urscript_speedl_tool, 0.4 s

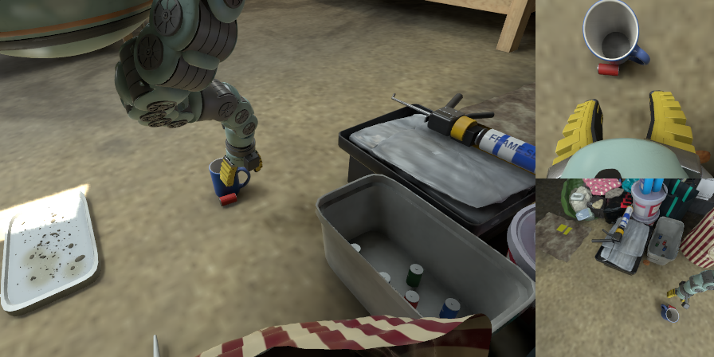R -109 531 699, -11 97 24, 81 -5 59, 59. Camera 658, -5 62 78, 100 8 0

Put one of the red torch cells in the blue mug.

speedl(in_tool([0.032, -0.070, 0.086, -0.04, 0.18, 0.52]), a=5)
rq_move(70)
